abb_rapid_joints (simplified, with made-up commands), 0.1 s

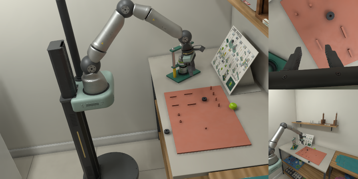R joints -10 36 -16 94 10 43 16, 626 -26 164, 15 -5 -99, -42 -91 -2, 52. Torso joints 590. Base. Camera 310 -1575 1086, -2 84 -54, 99 -6 -13
MoveAbsJ [-9.9,35.7,-15.9,94.0,9.9,42.8,15.5], v10, fine, tool0;
g_MoveTo 51.6;
Set_torso [589.8];
Set_base [0.0,0.0,0.0];

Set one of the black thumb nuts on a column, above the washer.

MoveAbsJ [-3.3,40.6,-12.9,92.8,10.5,36.0,6.5], v400, fine, tool0;
Set_base [0.0,-0.1,0.0];
